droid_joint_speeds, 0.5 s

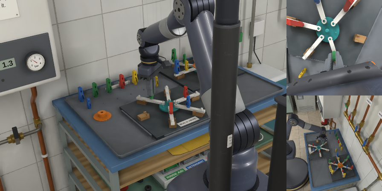R joints 3 37 78 0 64 -35, 548 -28 77, 0 0 -100, -52 86 0, 11. Torso joints 491. Base. Camera -599 648 772, 77 -43 -47, -51 -86 -6

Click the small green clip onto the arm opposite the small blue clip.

[0.00, 0.03, 0.02, 0.00, -0.06, 0.00, 1.00, 0.000, 0.000, 0.000, 0.000]
